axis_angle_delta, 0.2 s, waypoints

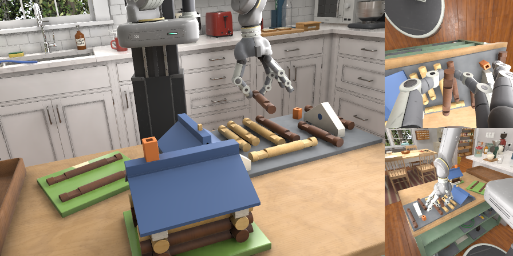R 318 349 120, 0 7 -100, -11 99 7, 18, tips 0 -22 175, 30 105 172, 0 20 177, -30 104 172. Base. Camera 1346 147 410, -93 -1 -36, 2 100 -7

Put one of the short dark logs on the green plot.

position: 3.2 -3.8 1.5; rotation: -0.05 0.01 -1.00 12.2; gripper: 0.4; thumb: 0.0 2.5 -1.2; index: 0.0 -0.5 0.3; middle: 0.0 -3.9 -2.0; ring: 0.0 -0.5 0.3
base: 0.0 0.0 0.0
